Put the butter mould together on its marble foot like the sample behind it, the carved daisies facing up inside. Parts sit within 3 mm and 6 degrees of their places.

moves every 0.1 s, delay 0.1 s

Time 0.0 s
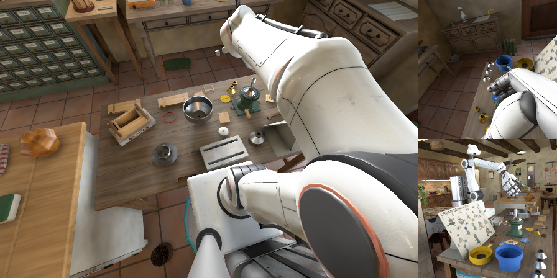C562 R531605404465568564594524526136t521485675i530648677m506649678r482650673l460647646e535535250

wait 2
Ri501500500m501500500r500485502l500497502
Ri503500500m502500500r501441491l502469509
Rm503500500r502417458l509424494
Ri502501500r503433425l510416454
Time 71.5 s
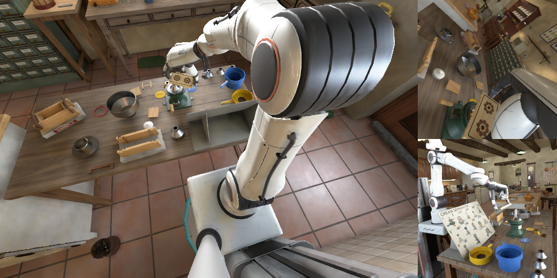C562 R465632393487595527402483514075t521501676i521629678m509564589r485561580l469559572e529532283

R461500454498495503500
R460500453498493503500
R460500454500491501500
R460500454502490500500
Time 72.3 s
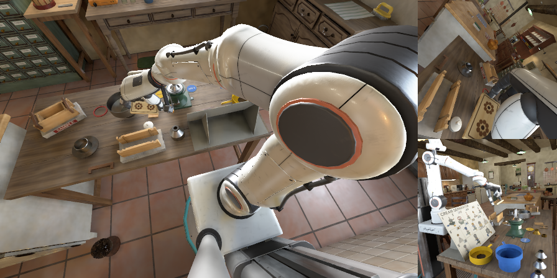C562 R430635353483595527402486488075t522501676i521629678m509564589r485561580l469559572e532531274

R469541466500487492500
R473544471500488492500
R481536480500491494500
R489525488499495496500
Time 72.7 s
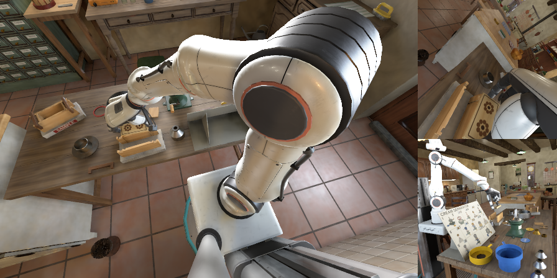C562 R418652338491596526405499470075t522501677i521629678m509564589r485561580l469559572e520533283

R496512495
hold
R501499500500499501500
hold
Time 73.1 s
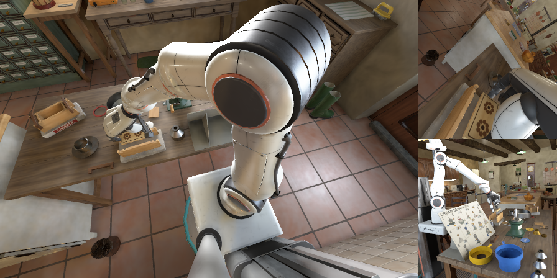C562 R416657336492596526405501467075t522501677i521629678m509564589r485561580l469559572e517533285

hold
hold
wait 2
R502499501
hold
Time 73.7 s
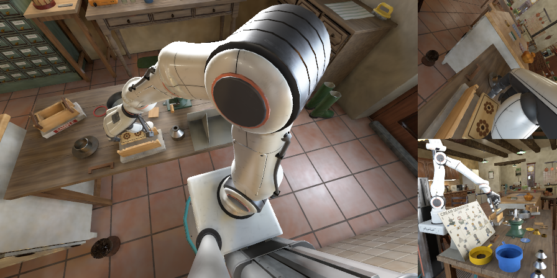C562 R416657337492596526406501467075t522501677i521629678m509564589r485561580l469559572e517533285

hold
R501501499
R503508499499500501500
R504515498499500502500
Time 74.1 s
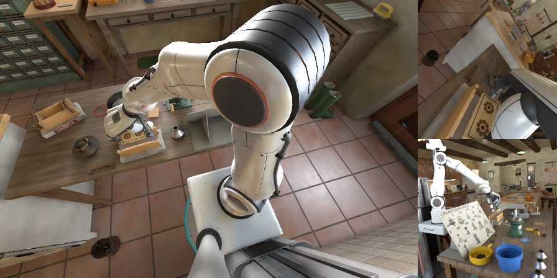C562 R416659337492596525406500467075t522501677i521629678m509564589r485561580l469559572e517534286

R504516499
R502513499
R502508498
R502506496
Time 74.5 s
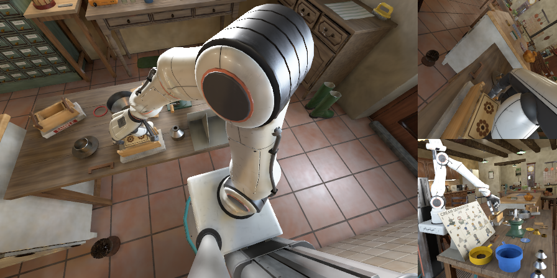C562 R417665336491596525406499467075t522501677i521629678m509564589r485561580l469559572e514534288

R502506497
R501508499
R501513501498500499500
R500516503496500499500
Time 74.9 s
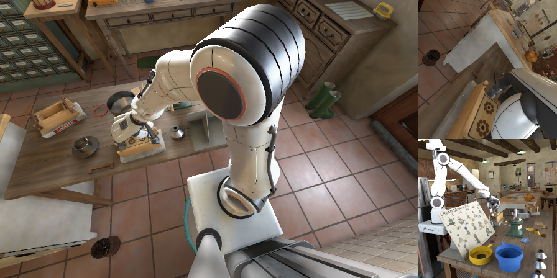C562 R417669335491597524406500467075t522501676i521629678m509564589r485561580l469559572e512535290

R500516503495500499500
R500514502494500498500
R501512501495500498500
R501509501
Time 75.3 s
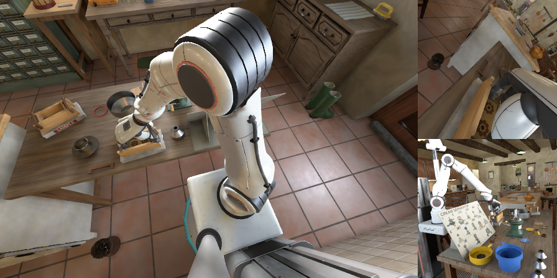C562 R417676336494599516406500467075t522501676i521629678m509564589r485561580l469559572e506538296

R501507500t502518501
R501506500
R501503499
R501502499
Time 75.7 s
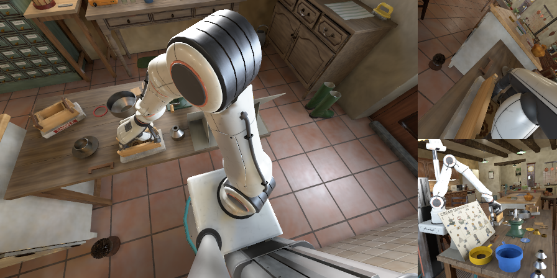C562 R417679336494599515406500467075t522500676i521629678m509564589r485561580l469559572e504539297

hold
hold
R501499500
hold
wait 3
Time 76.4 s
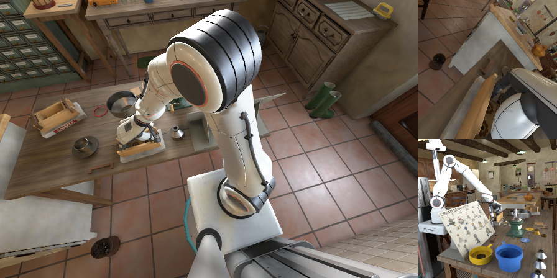C562 R417678336494599515406500467075t522501677i521629678m509564589r485561580l469559572e504539297

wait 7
Rt500514501i500487501r501501499l499500500
Rt500505501i500495501r501500500
Rt500499500i500501500
Rt500499500
Rt500498500i500501500
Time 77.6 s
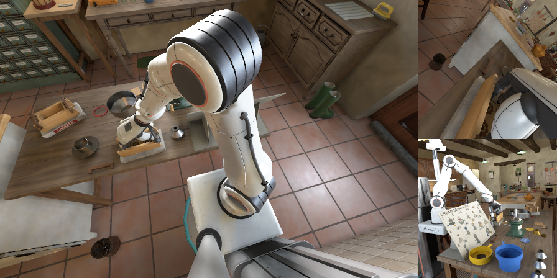C562 R417679336494599515406500467077t522499677i521631678m509564589r487561580l468559572e505539297

Rt500498500i500502500
Rt500495500i500506500m500499502r499499501l501499501
Rm500499507r499500505l501500502
Rt500499500m500497511r499498505l502497505
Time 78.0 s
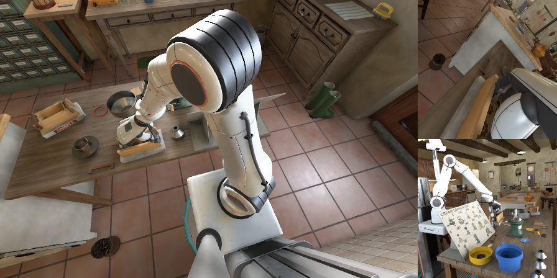C562 R417679336494599515406500467084t522495676i521636678m509564591r486560580l468558573e504539297

Rm500498511r500498510l501499506
Rm500500508l501499504
Rr500499507l500500502
Rt499501500m500500502r500500503l500500502
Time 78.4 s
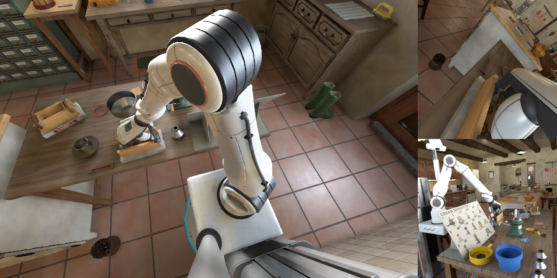C562 R417679336494599515406500467083t522495677i521638678m509562604r486558591l469557579e505539297

Rm500500501r500500502l500500502
Rm500500501l501500502
Rl501500502
Rl501500502
R501498500t500502500i500497500l501499503
R501488500t500508500i500492500
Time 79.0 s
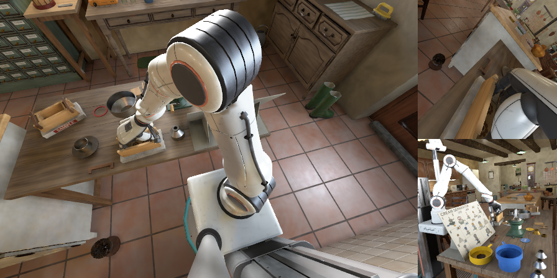C562 R417678336494599515406500467081t521497677i521636678m509562605r486557594l470556583e505539297

R501476500499500500500t500512500i500488500l500499501
R502461501500500501500t500512500i500488500
R502451507501500503500t500511500i500488500
R504454521502498504500t500511500i500488499
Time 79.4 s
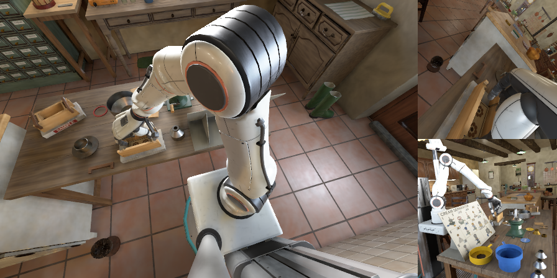C562 R417663338491598516406497467059t521511677i521621678m509562605r486557594l470555584e513535291

R506464537502495505500t500509499i500488492
R507480548502492505500t500509494i501489486
R507493554502490503500t500509487i500495491
R507500557503488502500t501506493i500501501
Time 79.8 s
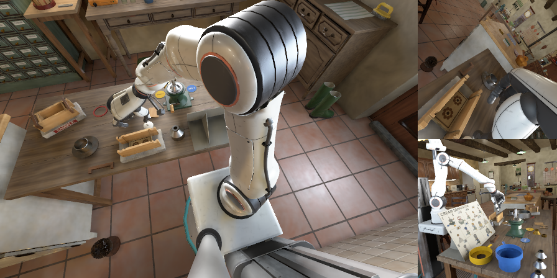C562 R418653357483597518411492456038t522525670i522606666m509562605r486557594l470555584e513537297

R507501556504488501500t500499507i500498504m500500498r500500498l501500499
R506501544504490500500t502506500i503486489m500500501r500499500l501500500
R504500530503493499500t502510484i502492488m500500501r500500501
R503499515t500502489i500503495r500500501l500500501
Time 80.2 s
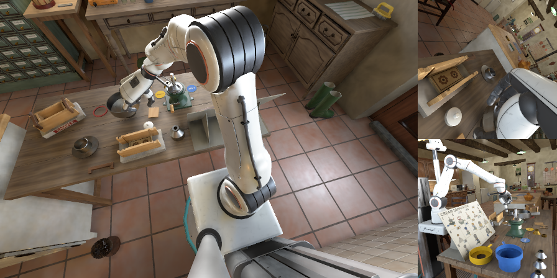C562 R420653376479596519419494442024t524533666i524596659m509562606r486557594l470555584e508544311

Rt497493498i498508504
R501498499501500500500t498494503i499506505
R501498499501500500500t499498500i499503502
hold
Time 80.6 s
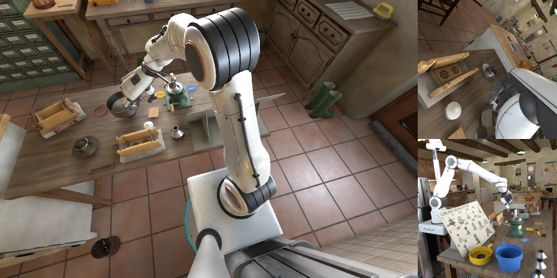C562 R420653378479596520419495441035t522528663i522605663m509562606r486557594l470555585e508544312

B504506500
B511518500
B518531500
B524541500
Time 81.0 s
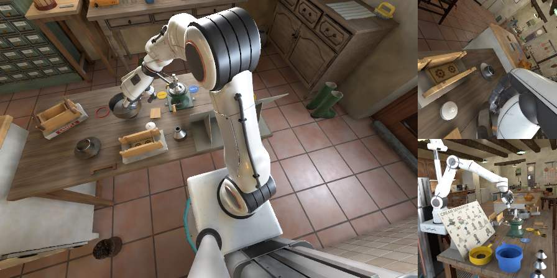C562 R420653378479596520419494441035t522527662i522605663m509562606r486557594l470555585e507544312

B527546501
R500500500 B528547501
B527544500
B523538500
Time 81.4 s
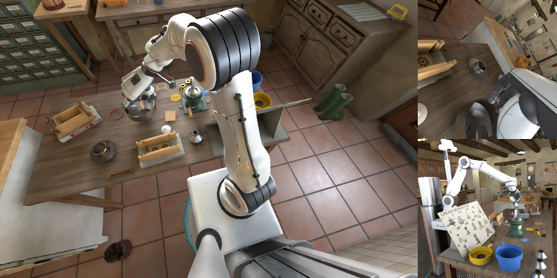C562 R421653378480596520419495442035t522527662i522605663m509562606r486557594l470555585e508544312

B516527500
B507513500
hold
hold
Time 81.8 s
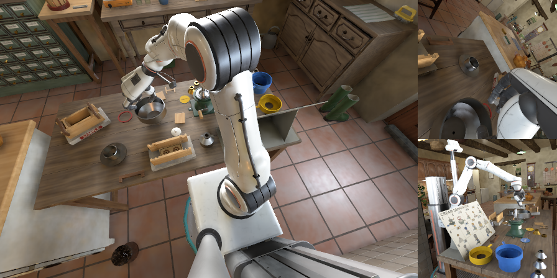C562 R421653377480596520419495442035t522528662i522605663m509562606r486557594l470555585e508544311

hold
hold
hold
hold
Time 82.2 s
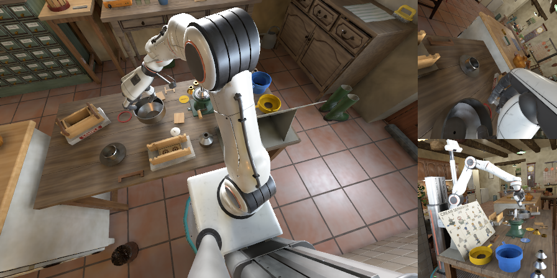C562 R420653378480596520419495442035t522528662i522605663m509562606r486557594l470555585e508544312

R501498501
R502497512501498500500
R502496526502495499500
R503497541501495497500
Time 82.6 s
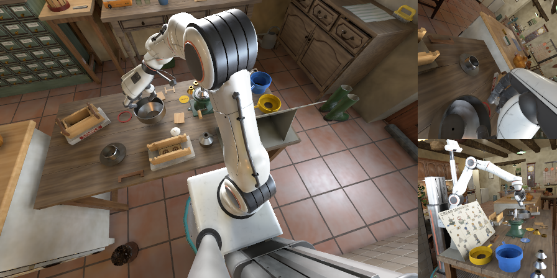C562 R421652384479596521421496439035t522528662i522605663m509562606r486557594l470555585e506546316

R504499550499497495500
R505502552496501495500
R504504549494505495500
R504514544493508494500
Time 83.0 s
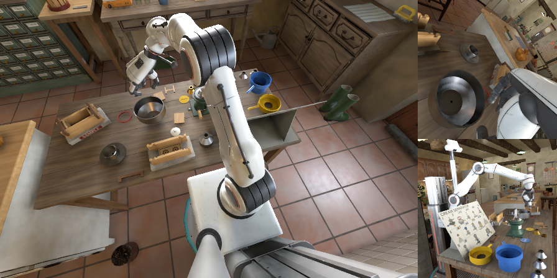C562 R422653405487598514421498439035t522527662i522605663m509562606r486557594l470555585e501562333

R502524538492509494500
R502533531492509495500
R502537526494508496500
R501537520496506497500
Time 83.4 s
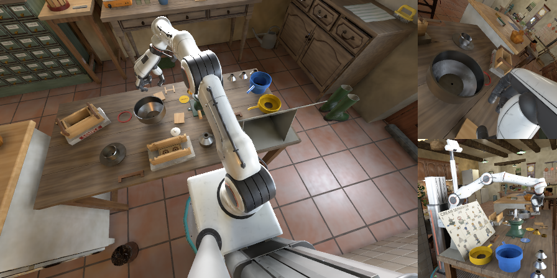C562 R424667419497600503414499449035t522527662i522605663m509562606r486557594l470555585e497586347

R501530514497505498500
R501521509499503499500
R500509504
R500501500501501500500
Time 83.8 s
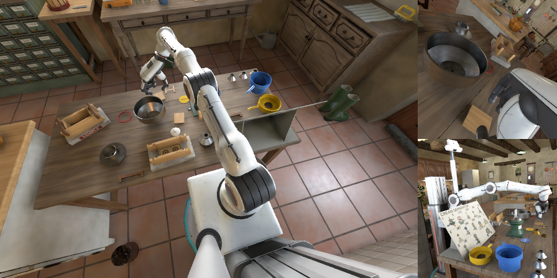C562 R424678424499600499412499453035t522527662i522605663m509562606r486557594l470555585e496600351

hold
hold
hold
hold
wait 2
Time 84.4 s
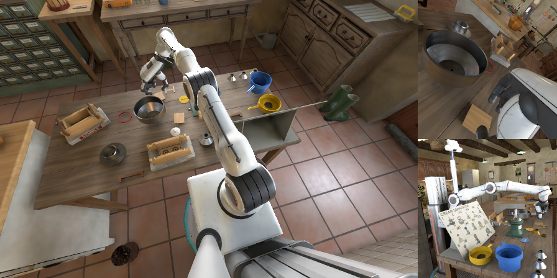C562 R424677424500600500411499454035t522527662i522605663m509562606r486557594l470555585e496598351

R504509496
R506518494500500501500
R505520496
R502516499
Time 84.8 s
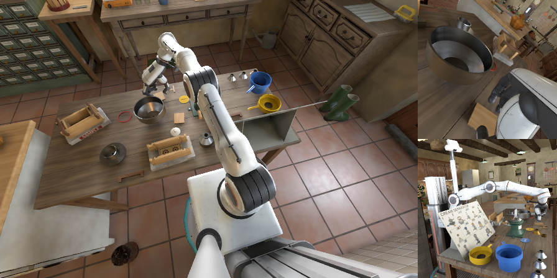C562 R426684422499600500411499454035t522527662i522605663m509562606r486557594l470555585e496597351

R500512499
R501509499
R501506499
R501505500
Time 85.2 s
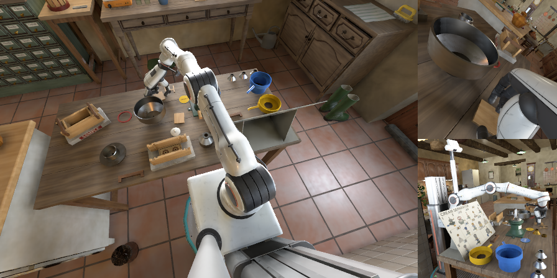C562 R426689422499600500411499454035t522528662i522605663m509562606r486557594l470555585e496599352

Rt498501500
R501502499
hold
Rt500499501i500499501
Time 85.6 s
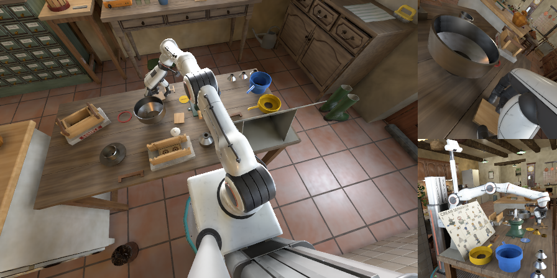C562 R425689423499600500411499454034t521529661i522606663m509562606r486557594l470555585e496599352

Rt501502497i501496495
Rt503508493i502491493
Rt503511494i502489494
Rt500500502i500499502m500500499r500500499l500500499
Rt497500503i500496501m500500496r500500497l500501497
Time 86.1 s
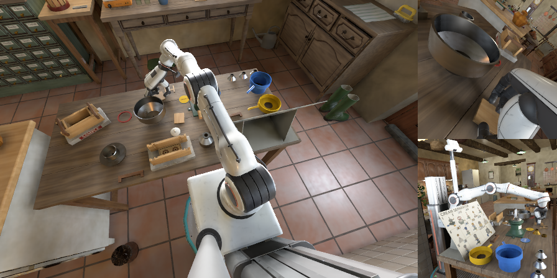C562 R426689422499600500411499454028t524533657i523602659m509562606r486557594l470555585e496600352

Rt497502502m500499495r500500496l501500496
Rt499503499i501497498m500500495r500500496l501501496
R501500499r500501497
hold
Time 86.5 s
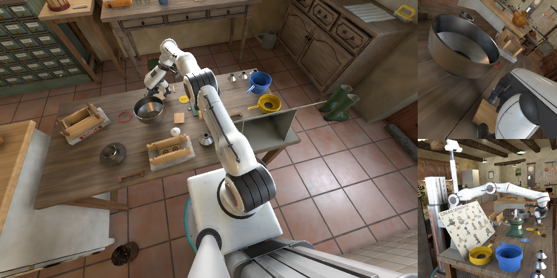C562 R425689422499600500411499454029t522531659i523602659m509562600r486557589l470556580e496599352

R501499499
R501498499
hold
R501498500
R501497500t500503499i500496499m500500499r500501499l500500499
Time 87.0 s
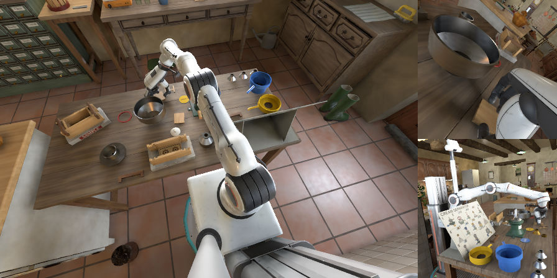C562 R425689422499600500411499454029t522532659i523602659m509562599r486558588l470557580e496599352

Rt500504498i500495498m500500498r500501498
R501498499t501505498m500500497r499501497l500500498
Rt501506498i501494498m500500497
Rt501507498r500501498l500501498
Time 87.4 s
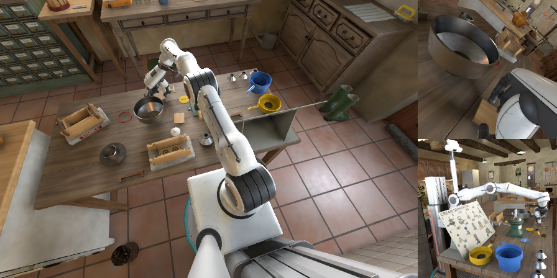C562 R425688422499600500411499454029t522531658i523601659m509562597r486559586l469557578e496599352

Rt500508498i501493498m500501498r500501498
Ri501492497m500501498r500501497l501501498
R501497499t500509497m500501497
R501492499
R501475498500502501500t501511497i502490497m500500498r500501498l500501498
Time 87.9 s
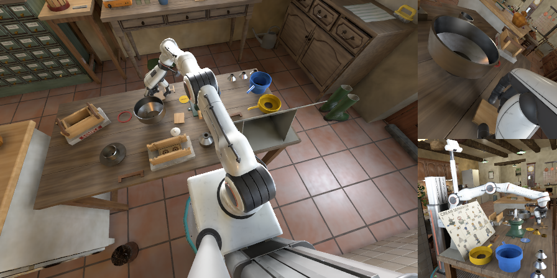C562 R425688422499600500411499454030t522531658i523601658m509563593r486560583l470558575e496598351

R502459496501504502500
R503452492501507503500m500500498r500501498
R504455488500510503500
R504458486500512504500
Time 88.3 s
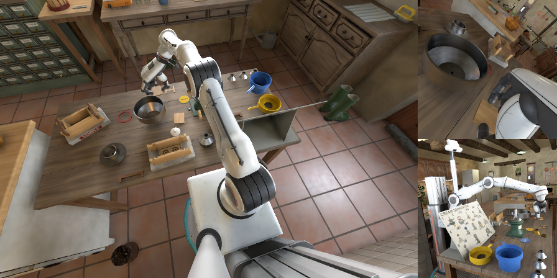C562 R426671420496600501408496462030t522531658i524601659m509563591r486561581l469559573e500579345

R505462483501515505500
R505466481501517505500
R505474478501519505500
R506483474501522504500m500501499r499501498l500500499
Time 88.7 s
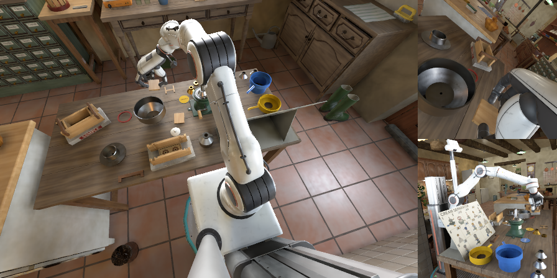C562 R427655413489599504402490485030t522531658i524601659m509563590r486561581l469559573e507556330

R506490471501524503500
R506495469501526502500
R506499467501528502500
R506500466500529502500
